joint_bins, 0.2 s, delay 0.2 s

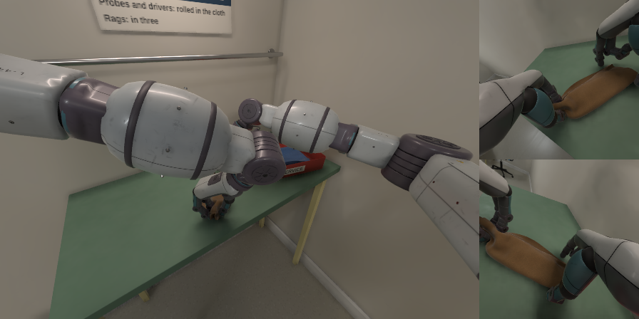R joints 115 44 -76 89 105 -66 -33, 803 -117 27, -8 3 -100, 27 96 1, 59, tips 21 4 153, 22 112 155, 8 54 93. L joints 145 9 -111 113 86 -102 166, 624 -67 29, 9 -4 -100, -42 -91 0, 5, tips 22 -46 153, 30 -71 154, 6 -72 154. Torso joints 268. Base. Head -17 33. Camera 266 -26 437, 80 -25 -54, -29 -96 0

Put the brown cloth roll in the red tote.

128 128 127 128 128 129 128 125 128 128 128 128 128 128 128 128 128 128 128 128 128 128 128 128 0 128 128 128 128 128 128 128 128 128 128 128 128 128 128 128
